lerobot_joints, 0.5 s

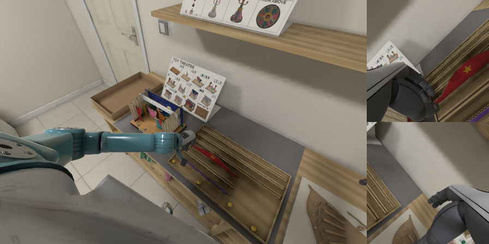R joints 10 26 14 133 31 -105 8, 395 -339 1074, 0 0 -100, 100 0 0, 96, tips 15 -12 123, 21 106 124, 4 106 125. L joints 27 46 -62 111 3 -55 62, 433 184 885, 14 -1 -99, -97 18 -14, 14, tips 15 -33 124, 22 -61 126, 4 -61 126. Torso joints 427. Base. Head 28 49. Camera 102 37 1480, 58 31 -76, 47 -88 0
{"right_j1.pos": 10.3, "right_j2.pos": 26.2, "right_j3.pos": 14.5, "right_j4.pos": 133.4, "right_j5.pos": 30.8, "right_j6.pos": -105.0, "right_j7.pos": 8.3, "right_grip.pos": 100, "right_thumb_x.pos": 15.0, "right_thumb_y.pos": -12.0, "right_thumb_z.pos": 123.1, "right_index_x.pos": 21.2, "right_index_y.pos": 105.6, "right_index_z.pos": 124.3, "right_middle_x.pos": 4.1, "right_middle_y.pos": 106.3, "right_middle_z.pos": 125.3, "left_j1.pos": 26.8, "left_j2.pos": 46.0, "left_j3.pos": -62.2, "left_j4.pos": 111.0, "left_j5.pos": 3.0, "left_j6.pos": -54.9, "left_j7.pos": 61.5, "left_grip.pos": 14, "left_thumb_x.pos": 15.5, "left_thumb_y.pos": -32.7, "left_thumb_z.pos": 124.1, "left_index_x.pos": 21.5, "left_index_y.pos": -61.2, "left_index_z.pos": 125.7, "left_middle_x.pos": 4.1, "left_middle_y.pos": -61.3, "left_middle_z.pos": 125.7, "t1.pos": 427.0, "forward.pos": 0.0, "left.pos": 0.0, "turn_left.pos": 0.0, "pan.pos": 28.2, "tilt.pos": 49.2}

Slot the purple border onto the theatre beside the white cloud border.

{"right_j1.pos": 10.2, "right_j2.pos": 26.1, "right_j3.pos": 14.5, "right_j4.pos": 133.4, "right_j5.pos": 30.8, "right_j6.pos": -104.9, "right_j7.pos": 8.3, "right_grip.pos": 100, "right_thumb_x.pos": 15.0, "right_thumb_y.pos": -12.0, "right_thumb_z.pos": 123.1, "right_index_x.pos": 21.2, "right_index_y.pos": 105.6, "right_index_z.pos": 124.3, "right_middle_x.pos": 4.0, "right_middle_y.pos": 106.3, "right_middle_z.pos": 125.3, "left_j1.pos": 20.4, "left_j2.pos": 32.2, "left_j3.pos": -66.9, "left_j4.pos": 104.2, "left_j5.pos": -12.7, "left_j6.pos": -57.9, "left_j7.pos": 67.0, "left_grip.pos": 14, "left_thumb_x.pos": 15.5, "left_thumb_y.pos": -32.6, "left_thumb_z.pos": 124.6, "left_index_x.pos": 21.5, "left_index_y.pos": -61.2, "left_index_z.pos": 125.7, "left_middle_x.pos": 4.1, "left_middle_y.pos": -61.3, "left_middle_z.pos": 125.7, "t1.pos": 427.3, "forward.pos": -0.1, "left.pos": -0.1, "turn_left.pos": 0.0, "pan.pos": 28.2, "tilt.pos": 49.2}
